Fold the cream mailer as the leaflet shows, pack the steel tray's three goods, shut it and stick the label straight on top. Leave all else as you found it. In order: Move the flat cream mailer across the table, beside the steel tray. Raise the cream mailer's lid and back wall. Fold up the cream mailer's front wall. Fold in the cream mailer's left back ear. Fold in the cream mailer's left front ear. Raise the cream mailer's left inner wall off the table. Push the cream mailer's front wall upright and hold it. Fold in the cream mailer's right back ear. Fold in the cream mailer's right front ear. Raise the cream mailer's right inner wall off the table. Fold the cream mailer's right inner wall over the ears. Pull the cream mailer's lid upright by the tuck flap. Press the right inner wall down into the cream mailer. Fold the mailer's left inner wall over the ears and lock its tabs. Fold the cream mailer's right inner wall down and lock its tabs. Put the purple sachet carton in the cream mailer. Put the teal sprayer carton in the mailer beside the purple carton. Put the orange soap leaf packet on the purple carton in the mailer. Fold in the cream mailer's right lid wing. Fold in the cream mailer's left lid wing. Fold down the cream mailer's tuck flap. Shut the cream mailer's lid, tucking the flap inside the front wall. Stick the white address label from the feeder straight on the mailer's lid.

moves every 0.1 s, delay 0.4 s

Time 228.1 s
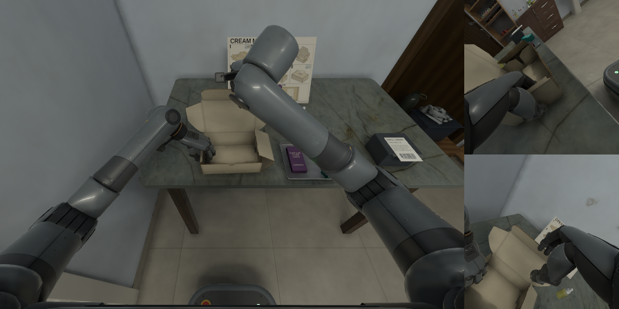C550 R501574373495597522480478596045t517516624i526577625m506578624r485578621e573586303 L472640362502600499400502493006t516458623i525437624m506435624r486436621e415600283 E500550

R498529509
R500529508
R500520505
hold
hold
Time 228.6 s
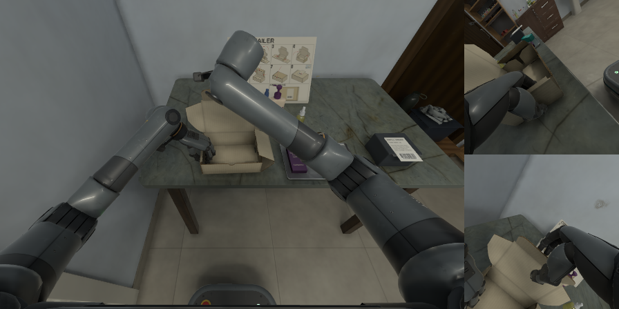C550 R493583383495597522480478595045t517516624i526577625m506578624r485578621e567585305 L472640362502600499400502493006t516458623i525437624m506435624r486436621e414600283 E500550

hold
hold
hold
R501499499
R501498498
R500499499
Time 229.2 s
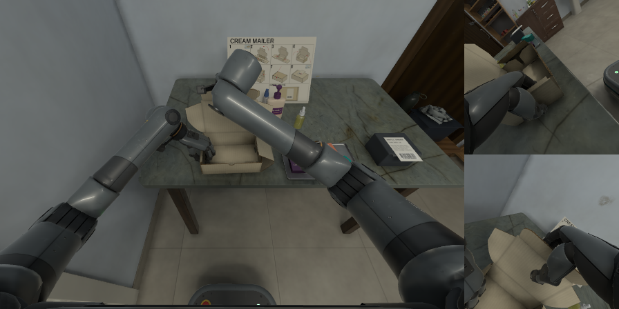C550 R493589385495597522480477595045t517516624i526578625m506578624r485578621e568588303 L472640362502600499400502493006t516458623i525437624m506435624r486436621e414600282 E500550

hold
hold
R499501496501499500500
R498501492501498500500
R499500490501498500500 Lt500495498i500505498
R499500490
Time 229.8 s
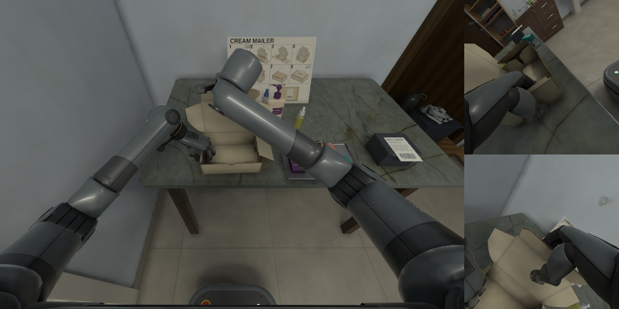C550 R494589384495597522480477595045t517516624i526578625m506578624r485578621e568588303 L472640362502600499400502493006t516458623i525437624m506435624r486436621e414600282 E500550

R500500489
R501500487
R500500487
R500500489
R500501494i500499500
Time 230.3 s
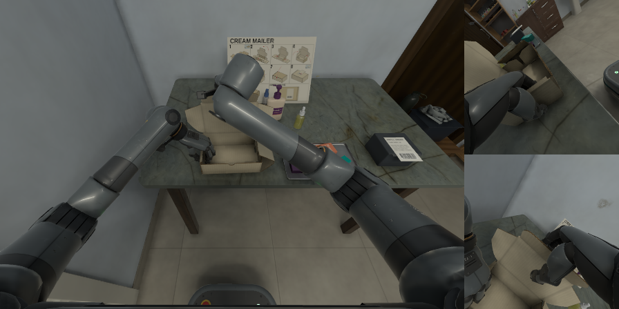C550 R493589379494597524478475594045t517516624i526578625m506578624r485578621e570591301 L472640362502600499400502493006t516459622i525437624m506436624r486436621e414600282 E500550

hold
hold
R500500500i500498500 Lt501491497i499507498m500502499
Lt503480492i499513496m500506498r500504499
Lt505469484i498519492m500509496r501506498
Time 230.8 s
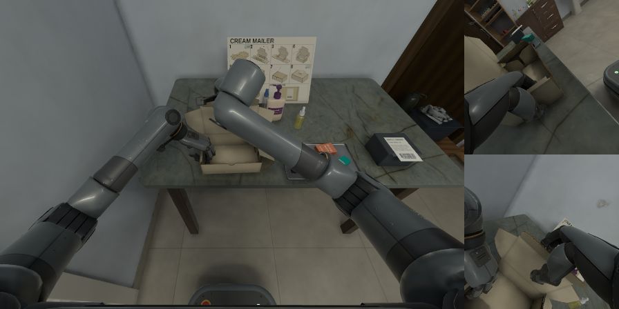C550 R493589374494597524478475594045t517516624i526578625m506578624r485578621e571592299 L472640362502600499400502493005t515458622i525437623m506436623r486436621e414600282 E500550

Li498520492
Lr501507498
hold
Lm500508497
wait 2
L499505499500499501500
L499509499501498502500
L499512499501498503500
L499514499500499503500
L499517500499500503500t507467482i499516494m500507498r500506498
L499518500498500503500
L499520500498500503500
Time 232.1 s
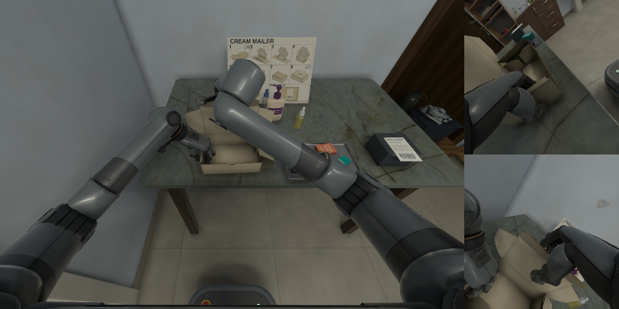C550 R493589375494597524478475594045t517516624i526577625m506578624r485578621e571592300 L472641363500600501400500491003t515457622i525439623m506437623r486437621e414601283 E500550

R501502504499500500500 L500520500498500504500
L499521500
L499521500
R500503504
hold
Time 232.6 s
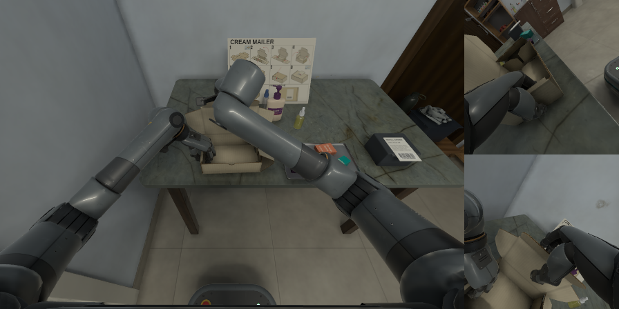C549 R493588375494597524478475594045t517516624i526577625m506578624r485578621e571592301 L472641363498600501400498491003t515458622i525439623m506437623r486437621e415600284 E500550

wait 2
R500489507 L498518499498500497500t506471485i499513495m500505498r500504499
R500476508e496485511 L497516499497500492500t505475488i499511497m500504499
R500473498500501500500i500501500e498487509 L497514499t505478490i499509497m500503499r500503499
R500479483501502500500i500501500e500495503 L499512499498500499500t505480491m500503499
R501492467503504501500 L499511499t504482492i499509497m500503499r500503499
R501507457504506501500 Lt504483493i499508498m500503499
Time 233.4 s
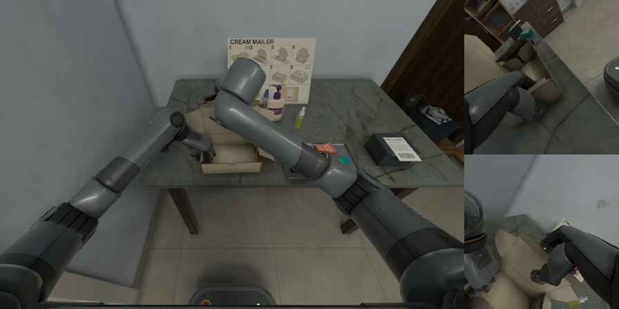C549 R494585375494597524478476594045t517516624i526577625m506578624r485578621e570589303 L472641363501600501400501491003t515458622i525439623m506437623r486437621e414601283 E500550

R497519457504506500500 Lm500502499r500503499
R492527463503505500500 Lt504484493
R487536470502504500500 Lt504485494i499508498r500502499
R484543475502504500500e500517485 Li499507498
R482545478502504501500e499515486
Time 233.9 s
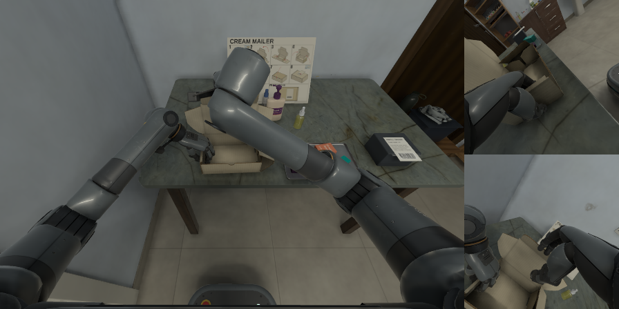C550 R494579362495596528483471594045t517516624i526577625m506578624r485578621e571592300 L472641363505600500401505491004t515457622i525438623m506436623r486436621e414601282 E500550

R482543481502503501500 Lr500502500
R484539487502502500500
R486535494501502500500
R487532503
R487530509
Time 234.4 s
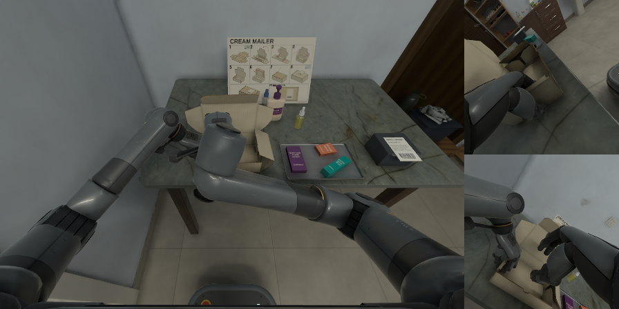C550 R487598345497594535492465593045t517516624i526577625m506578624r485578621e572602291 L472641363505600500401505491004t515457622i525437624m506436623r486435621e414601282 E500550

R490526512500500500500e496500501
R492523511
R495520509
R498516506
R500510504
